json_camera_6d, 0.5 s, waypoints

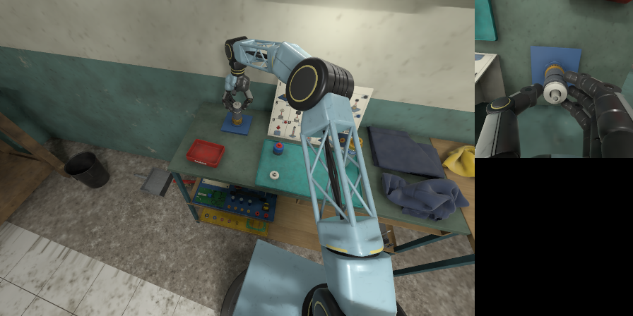R 1 -271 1014, 0 59 81, -97 -19 14, 45, tips 0 -32 176, 30 26 177, 0 36 179, -30 25 177. Camera 792, 0 -59 -81
{"arm": {"position": [0.001, -0.271, 1.014], "rotation": [-0.231, 0.785, -0.575, -0.973, -0.187, 0.137], "gripper": 0.045, "thumb": [0.000, -0.032, 0.176], "index": [0.030, 0.026, 0.177], "middle": [0.000, 0.036, 0.179], "ring": [-0.030, 0.025, 0.177]}}

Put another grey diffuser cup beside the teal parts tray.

{"arm": {"position": [0.005, -0.307, 0.957], "rotation": [-0.231, 0.785, -0.574, -0.973, -0.187, 0.137], "gripper": 0.031, "thumb": [0.000, -0.028, 0.175], "index": [0.030, 0.027, 0.177], "middle": [0.000, 0.027, 0.177], "ring": [-0.030, 0.027, 0.177]}}
